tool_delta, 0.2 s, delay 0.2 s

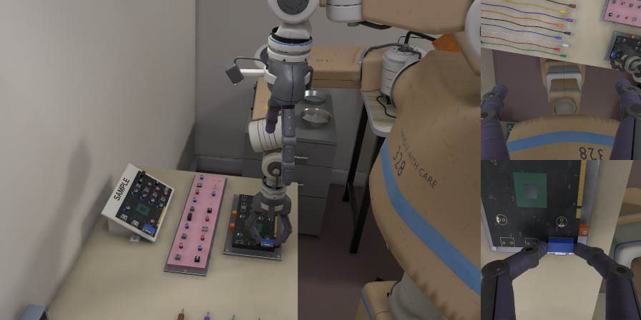R 114 805 895, 0 100 0, 99 0 -11, 28, tips 0 -23 145, 0 22 146. L 80 378 630, 0 100 0, -11 0 99, 126, tips 0 75 146, 0 -74 147. Base. Camera 848, 3 54 84, 100 -6 0

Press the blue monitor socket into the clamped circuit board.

R500500497500500500505t500498500i500503500 L500500500500500500500
